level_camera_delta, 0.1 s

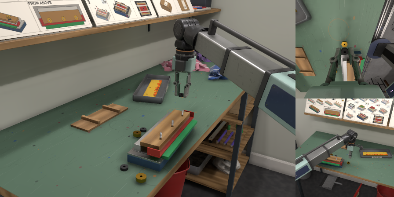R 137 364 1018, 0 100 0, 90 0 -44, 21. Base. Camera 469, 1 36 93, 100 -3 0

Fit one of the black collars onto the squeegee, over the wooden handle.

R496486442500500500494 B500500500
